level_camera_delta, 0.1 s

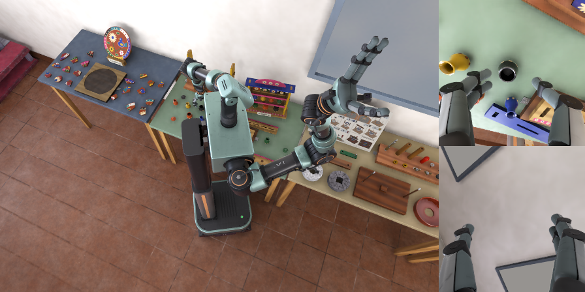R 311 465 379, 26 -93 -28, 4 -28 96, 126, tips 0 -75 146, 12 74 147, -12 74 147. L -169 1733 1184, -2 100 -4, 100 1 -8, 68, tips 0 43 146, 12 -42 147, -12 -42 147. Base. Camera 2553, -2 90 44, 100 3 0

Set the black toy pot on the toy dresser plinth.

R500500500 L492504502504495498501t500500500i500499500m500499500 B500500500
